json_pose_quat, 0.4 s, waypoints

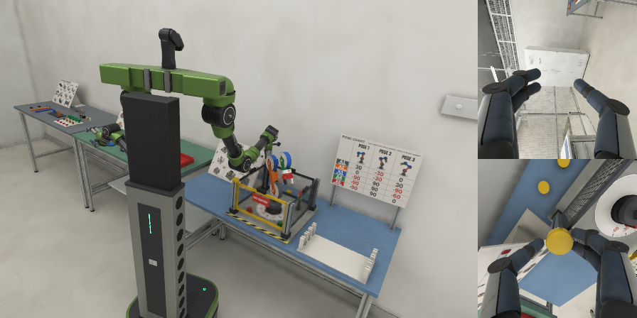R 669 -345 1026, 4 -6 -100, -88 -47 0, 40, tips 0 -29 145, 12 29 146, -12 28 147. L 181 660 1176, 22 97 -7, -2 -7 -100, 49, tips 0 34 146, 12 -33 146, -12 -32 146. Base. Camera -1112 -721 1842, 87 28 -41, 34 -94 6
{"right": {"position": [0.669, -0.345, 1.026], "rotation": [0.017, 0.857, -0.514, 0.033], "gripper": 0.040, "thumb": [0.000, -0.029, 0.145], "index": [0.012, 0.029, 0.146], "middle": [-0.012, 0.028, 0.147]}, "left": {"position": [0.181, 0.660, 1.176], "rotation": [0.677, -0.728, 0.082, -0.075], "gripper": 0.049, "thumb": [0.000, 0.034, 0.146], "index": [0.012, -0.033, 0.146], "middle": [-0.012, -0.032, 0.146]}, "base": [0.000, 0.000, 0.000]}

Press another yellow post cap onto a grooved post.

{"right": {"position": [0.667, -0.343, 1.070], "gripper": 0.059, "thumb": [0.000, -0.038, 0.145], "index": [0.012, 0.038, 0.146], "middle": [-0.012, 0.038, 0.147]}, "left": {"position": [0.180, 0.660, 1.176], "thumb": [0.000, 0.034, 0.145], "middle": [-0.012, -0.033, 0.146]}}
